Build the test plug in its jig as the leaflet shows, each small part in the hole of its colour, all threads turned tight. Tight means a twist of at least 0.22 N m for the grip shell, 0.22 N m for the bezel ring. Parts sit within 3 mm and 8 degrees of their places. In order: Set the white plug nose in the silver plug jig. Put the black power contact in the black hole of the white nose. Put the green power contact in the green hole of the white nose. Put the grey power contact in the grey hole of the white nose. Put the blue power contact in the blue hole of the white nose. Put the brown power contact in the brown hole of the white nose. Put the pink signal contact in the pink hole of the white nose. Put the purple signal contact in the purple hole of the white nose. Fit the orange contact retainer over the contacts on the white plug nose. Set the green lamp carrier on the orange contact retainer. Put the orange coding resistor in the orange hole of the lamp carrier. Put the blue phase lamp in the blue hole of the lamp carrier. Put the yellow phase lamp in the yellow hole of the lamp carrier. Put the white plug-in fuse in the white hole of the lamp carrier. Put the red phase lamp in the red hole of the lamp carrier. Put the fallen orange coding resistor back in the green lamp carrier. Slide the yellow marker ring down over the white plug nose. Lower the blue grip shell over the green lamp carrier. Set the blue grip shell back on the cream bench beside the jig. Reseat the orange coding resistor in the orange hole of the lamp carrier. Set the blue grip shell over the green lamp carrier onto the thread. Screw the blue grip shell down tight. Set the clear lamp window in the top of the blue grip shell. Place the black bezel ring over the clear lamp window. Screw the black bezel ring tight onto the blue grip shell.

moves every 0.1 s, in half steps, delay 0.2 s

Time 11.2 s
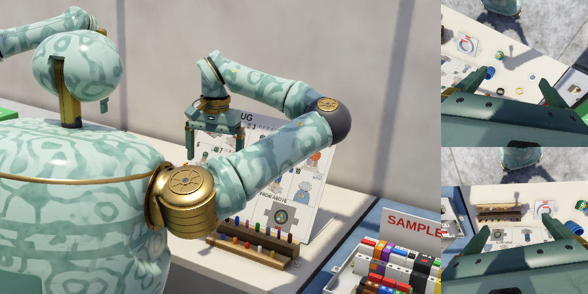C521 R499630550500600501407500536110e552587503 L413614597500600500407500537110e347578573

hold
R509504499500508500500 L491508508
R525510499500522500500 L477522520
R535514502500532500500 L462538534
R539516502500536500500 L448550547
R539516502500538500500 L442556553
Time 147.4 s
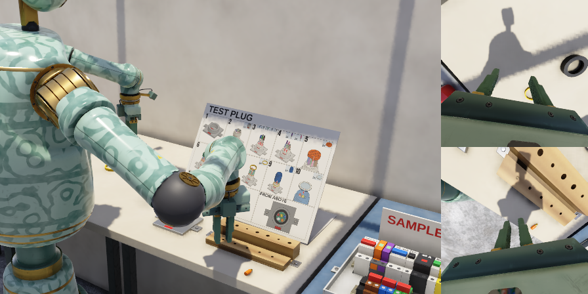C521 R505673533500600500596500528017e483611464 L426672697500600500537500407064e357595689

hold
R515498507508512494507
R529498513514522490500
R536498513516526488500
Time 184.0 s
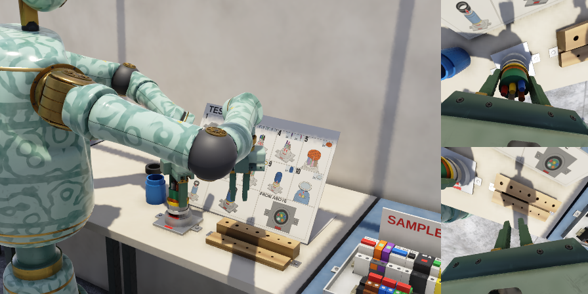C521 R514653548500600500600500505017e497594477 L474672580499600499541499409057e432604639

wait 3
L500508500
L500516500501500498500
L498518499
L498516501
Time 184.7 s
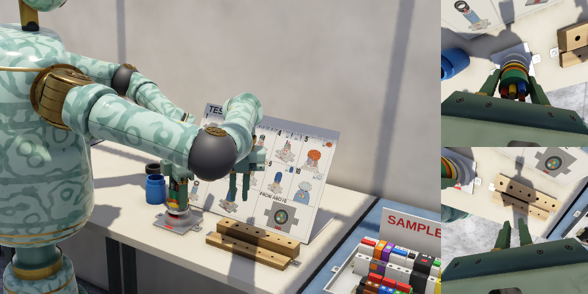C521 R514653548500600500600500505017e497594477 L474673580499600499541499409057e432605639

L498510501
hold
L500502500
hold
L500502500500500500516
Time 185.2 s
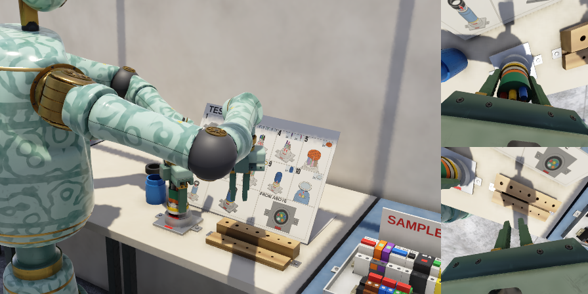C521 R514653548500600500600500505017e497594477 L474675580500600499541500409057e432607638

hold
hold
hold
hold
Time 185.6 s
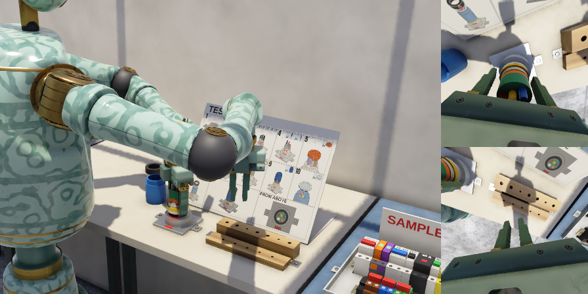C521 R514653548500600500600500505017e497594477 L474676580499600499541500409073e432607638

hold
L500468500
L500432500
L499410498498500499500
L498404501498500499512
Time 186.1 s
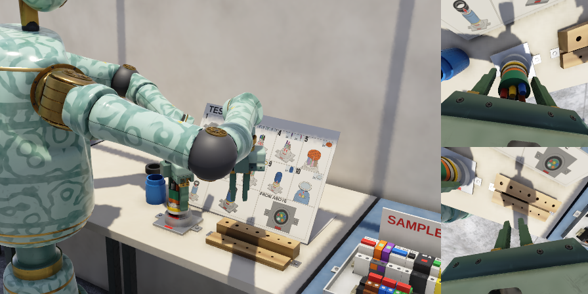C521 R514653548500600500600500505017e497594477 L474669580500600499541500409073e433602640

L487422523500492500500
L473454546502484501500
L461484567502476501500
L455508578499472502500
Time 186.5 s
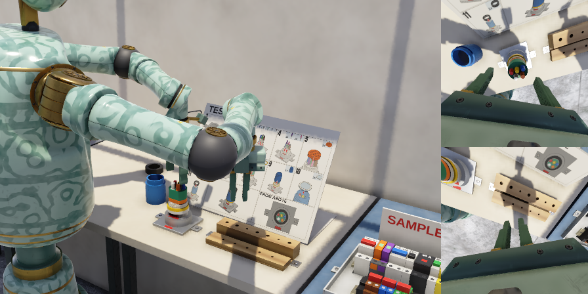C521 R514653548500600500600500505017e497594477 L471652585501600499547499412085e432591647

L451518583499470502500
L452520582502470501500
L456520574502474501500
L462524564501478502500
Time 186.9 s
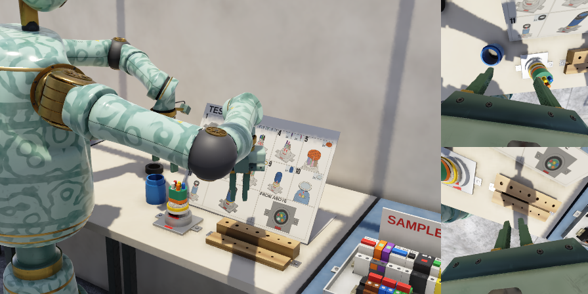C521 R514653548500600500600500505017e497594477 L461655603501600500565499424085e421590663

L474534544501484502500
L487538521
L494534506500498500500
L498528501
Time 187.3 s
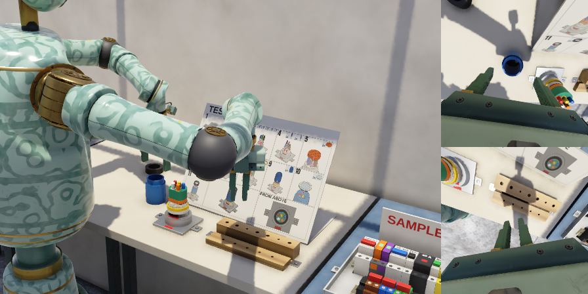C521 R514653548500600500600500505017e497594477 L455662612500600500573500432085e413593671

hold
L500504500
L500500500
hold
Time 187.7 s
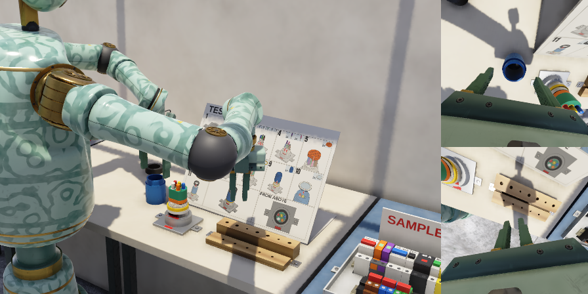C521 R514653548500600500600500505017e497594477 L455666613500600500574500432085e412596670

hold
L498516501
L498534501e493532496
L498544501
L500548500
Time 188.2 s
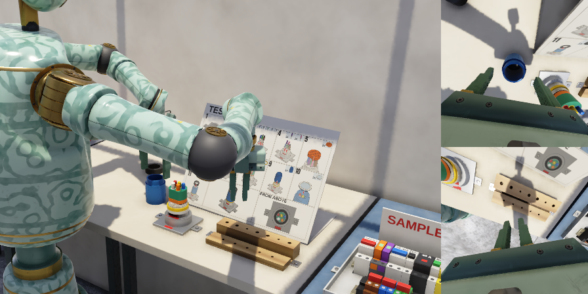C521 R514653548500600500600500505017e497594477 L455668613500600500574500432085e412599670

L500544500
L500536500
L498520499
hold
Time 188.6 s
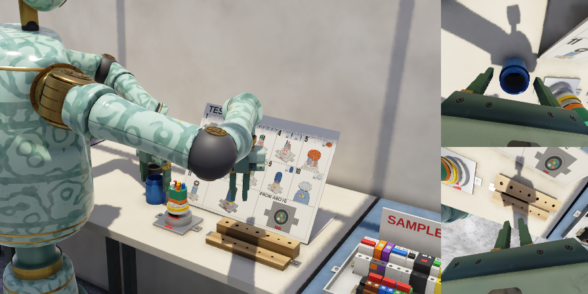C521 R514653548500600500600500505017e497594477 L455678613500600500574500432085e411606668

hold
L500498500500500500467
hold
hold
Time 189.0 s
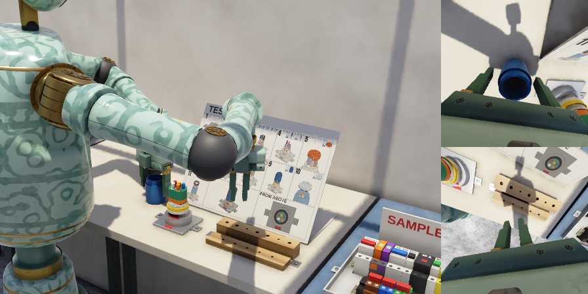C521 R514653548500600500600500505017e497594477 L455680613500600500574500432084e411607668

hold
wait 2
L500486500500500500490
L501470498
L505444489
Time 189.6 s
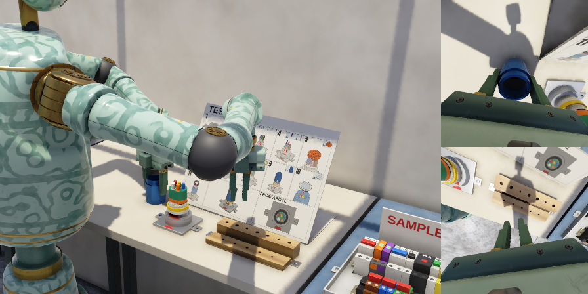C521 R514653548500600500600500505017e497594477 L455680613500600500574500432058e411606668

L514420475500498500500
L521414460500498500500
L527418447
L533418441
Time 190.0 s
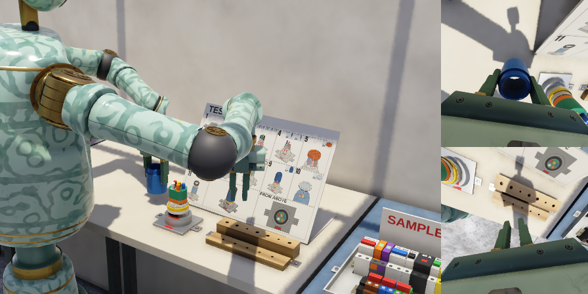C521 R514653548500600500600500505017e497594477 L457666609500600500574500433058e416596667

L533422439498498499500
L535430433
L538440430498498499500
L538456430
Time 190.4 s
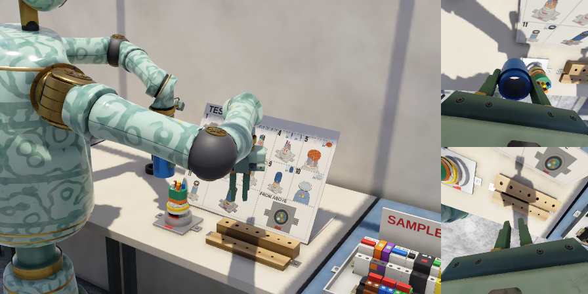C521 R514653548500600500600500505017e497594477 L464649596500600499575499434058e427584656

L534474435499498498500
L524502457
L513524479
L504532493
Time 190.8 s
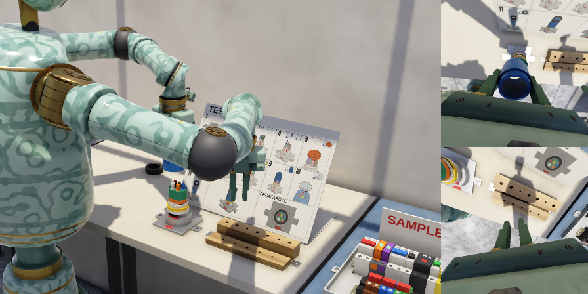C521 R514653548500600500600500505017e497594477 L472641582501600499576499435058e434580644

L501530498
L500518500
hold
L498500501
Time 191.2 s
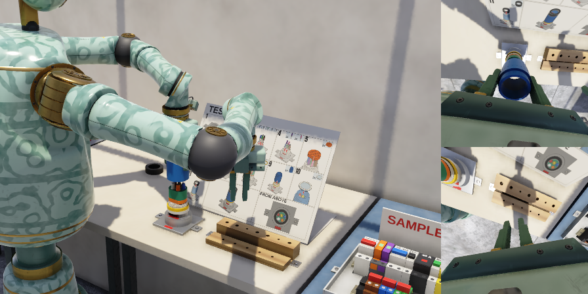C521 R514653548500600500600500505017e497594477 L473648580501600499576498435058e434585643

hold
hold
hold
L498504499
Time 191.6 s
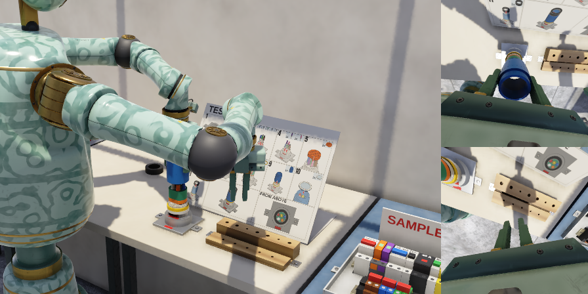C521 R514653548500600500600500505017e497594477 L473648580501600499576498435058e434585643

L498512501501500502500
L498522501
L498528499
L498530499
L498530499
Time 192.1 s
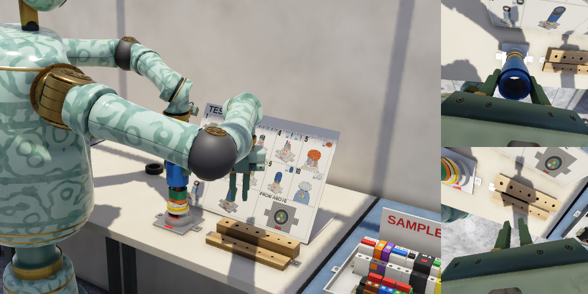C521 R514653548500600500600500505017e497594477 L473652580500600499576500435058e434588642

L498530501
L495538503503500503500
L499530502
hold
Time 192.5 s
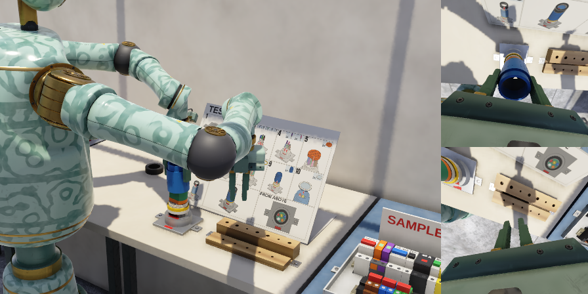C521 R514653548500600500600500505017e497594477 L473657580501600499576499435058e434592642

hold
hold
hold
hold
